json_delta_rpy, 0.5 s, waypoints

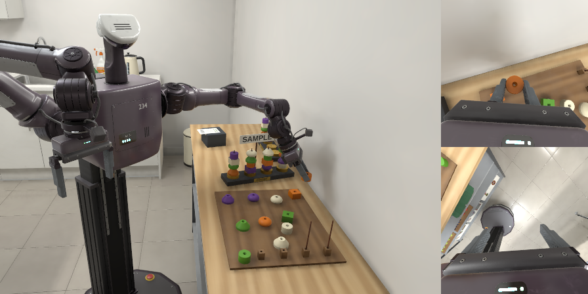R 331 -293 318, 0 0 -100, 0 -100 0, 110. L 570 439 136, 53 22 -82, 40 -92 0, 36. Base. Camera 994 -640 702, -57 73 -38, 78 62 3

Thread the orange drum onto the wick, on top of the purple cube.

{"right": {"position": {"x": 0.1, "y": 0.3, "z": 0.1}, "rotation": {"roll": 0.0, "pitch": -0.1, "yaw": 0.0}}, "left": {"position": {"x": -70.1, "y": 99.3, "z": 38.2}, "rotation": {"roll": 0.2, "pitch": 0.0, "yaw": 6.9}, "grip": 0.23}, "base": {"forward": -0.1, "left": 0.1, "turn_left": 0.0}}
